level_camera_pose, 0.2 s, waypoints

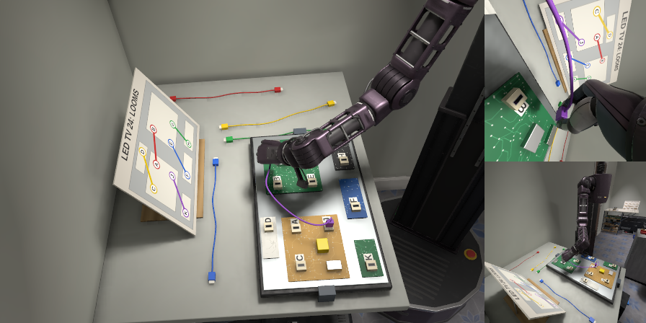R 22 928 755, 6 79 61, -100 1 10, 6, tips 7 24 105, 16 47 107, 5 38 53, -9 36 47, -19 36 42. Base. Camera 1040, -5 78 63, 100 6 0
R505732439506579561400501510006t500500500i500500500m500500500r500500500l500500500 B500500500

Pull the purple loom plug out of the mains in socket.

R505732438506579561400500510000t507520494i501480491l501500500
